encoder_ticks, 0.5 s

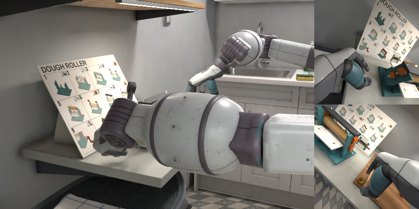R joints 135 36 -90 127 62 -83 80, 642 27 939, 2 -1 -100, 97 24 2, 33, tips 21 21 153, 22 94 154, 9 54 93. L joints 112 88 -80 96 134 -49 24, 697 469 923, -6 -86 -51, -95 -10 28, 24, tips 22 -36 153, 30 -80 155, 6 -80 155. Torso joints 281. Base. Camera 235 1229 1249, 43 -87 -23, -90 -44 0
3587,2456,1027,3492,2751,1107,2953,33,21,21,153,22,94,154,9,54,93,3326,3047,1137,3146,3576,1487,2324,24,22,-36,153,30,-80,155,6,-80,155,281,0,0,2048

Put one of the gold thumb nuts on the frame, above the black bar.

3554,2448,1012,3489,2704,1120,2960,16,21,34,153,23,82,155,9,54,92,3326,3048,1137,3147,3576,1487,2325,24,22,-36,154,30,-80,155,6,-80,154,281,0,0,2048
